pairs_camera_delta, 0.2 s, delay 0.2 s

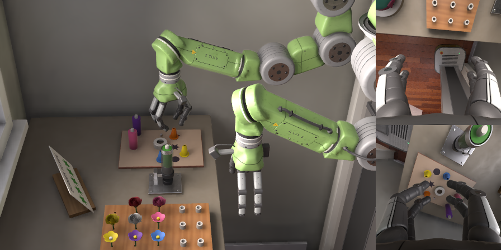R -51 -11 1701, 0 80 60, -87 29 -39, 34, tips 18 -25 147, 18 25 147, -18 25 146, -18 -25 146. L 138 155 1387, 0 80 60, -9 -60 79, 126, tips 18 74 147, 18 -74 147, -18 -74 147, -18 74 147. Base. Camera 1168, 0 -80 -60

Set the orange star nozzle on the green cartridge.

R: position x=-1 y=-20 z=+90 rotation rx=+0.5 ry=+1.7 rz=+1.6 grip=+1 thumb thumb_x=+0 thumb_y=+0 thumb_z=+0 index index_x=+0 index_y=+0 index_z=+0 middle middle_x=+0 middle_y=+0 middle_z=+0 ring ring_x=+0 ring_y=+0 ring_z=+0 | L: position x=+0 y=+0 z=+0 | base forward=+0 left=+0 turn_left=+0.0
